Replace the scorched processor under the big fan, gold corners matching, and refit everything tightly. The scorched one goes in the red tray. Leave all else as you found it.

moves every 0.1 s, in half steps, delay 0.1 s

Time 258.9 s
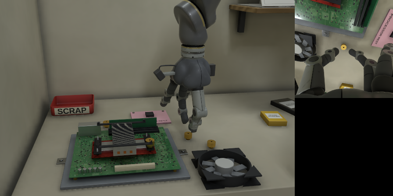C520 R527585441499600502471498596030t500473676i530620662m500526678r470625657e565439389

R499534498
R498540501
R500534500
R500518500
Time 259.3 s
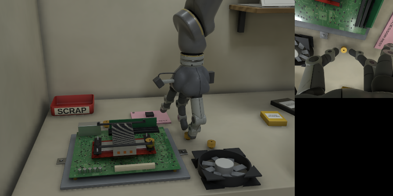C520 R527591441500600501472499596030t500473676i530620662m500526678r470625657e561443391

hold
hold
R503500500
hold
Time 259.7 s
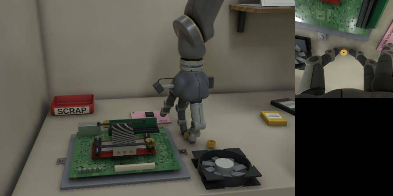C520 R527593441500600502472498596030t500473676i530620662m500526678r470625657e560444392

hold
Rt500505500m500495500
Rt500506500
Rm500495500
